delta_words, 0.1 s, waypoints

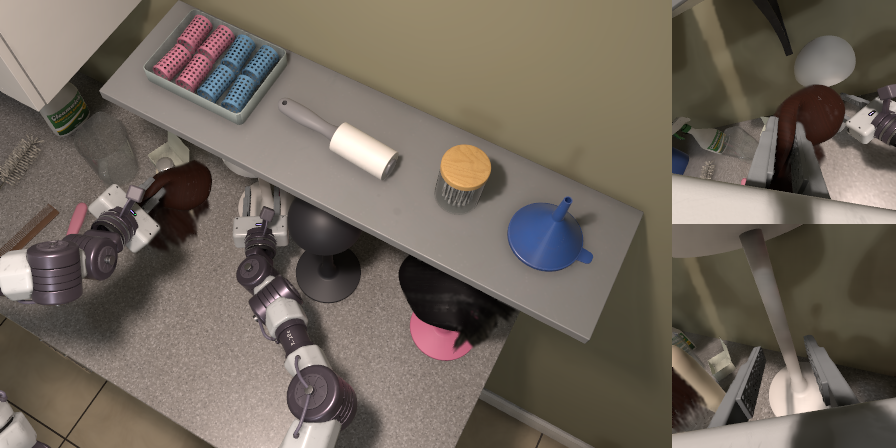R -173 1312 711, -4 20 98, 100 0 4, 51. L -343 1114 614, 28 48 83, 65 54 -53, 17. Camera 1473, -1 90 43, 100 1 0

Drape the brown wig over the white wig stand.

R left 1 up 1 away 35 tipnear 1 close 4 L right 1 up 15 away 14 tipaway 9 ccw 1 tipleft 10 close 5
